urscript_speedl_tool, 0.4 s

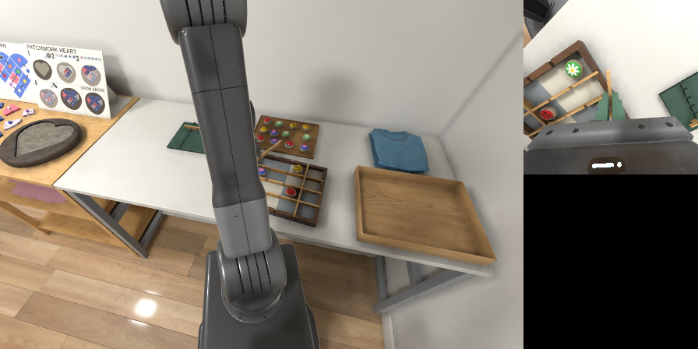R -58 612 542, 0 100 0, -73 -1 69, 5. Base. Camera 1512, 0 77 64, 100 0 0

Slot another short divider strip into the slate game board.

speedl(in_tool([-0.003, -0.237, 0.004, 0.00, 0.01, -0.67]), a=5)
rq_move(255)
set_base([0.000, 0.000, 0.000])
